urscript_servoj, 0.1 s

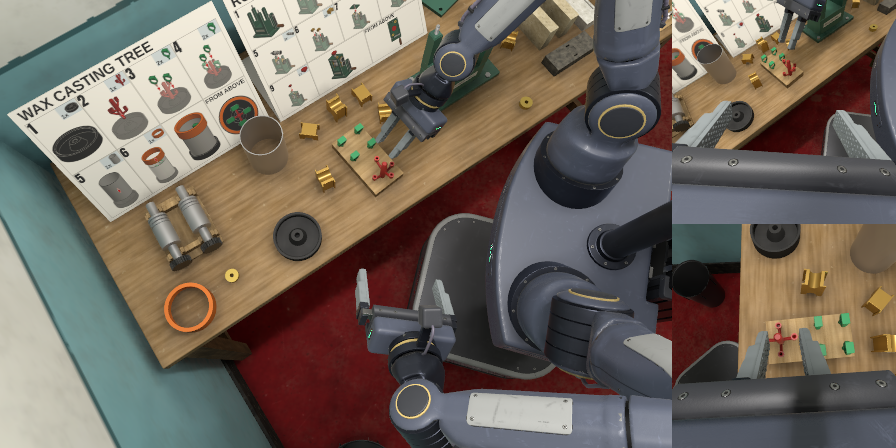R joints 4 26 11 127 14 8 115, 427 -84 944, 34 46 -82, 80 -60 0, 32. L joints 8 -4 -17 120 36 67 50, 349 208 1102, 25 -76 -60, -97 -16 -20, 110. Torso joints 538. Base. Camera 399 347 1873, 9 -25 -96, -96 -27 -2
servoj([0.0695, 0.4453, 0.1924, 2.2101, 0.2451, 0.1353, 2.0043]) # right
rq_move(181) # right
servoj([0.1400, -0.0700, -0.2995, 2.0939, 0.6314, 1.1777, 0.8768]) # left
rq_move(0) # left
set_torso([0.538])
set_base([0.000, 0.000, 0.0000])

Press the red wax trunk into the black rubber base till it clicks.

servoj([0.0443, 0.4763, 0.1771, 2.1923, 0.2285, 0.1430, 1.9999]) # right
servoj([0.1403, -0.0696, -0.2999, 2.0942, 0.6319, 1.1784, 0.8756]) # left
